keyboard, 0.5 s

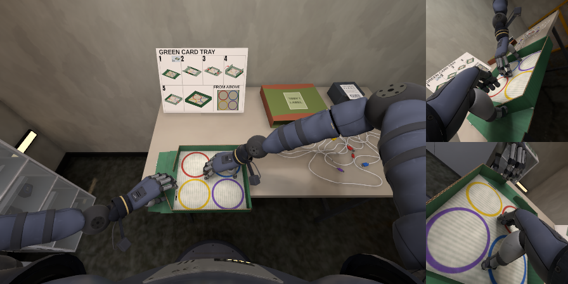R 31 647 297, -3 100 2, -100 -3 0, 96, tips 15 -9 124, 21 106 124, 4 103 126, -12 107 121, -28 104 103. L -156 609 219, 40 85 34, -65 53 -55, 47, tips 15 -16 124, 21 -77 125, 4 -77 125, -12 -78 122, -27 -80 109. Base. Head 0 54. Camera 1462, 0 81 58, 100 0 0

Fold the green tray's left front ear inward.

R> x13 thumb 0 -5 -1 middle 0 3 0 L> d74 s19 x1 thumb 0 -1 0
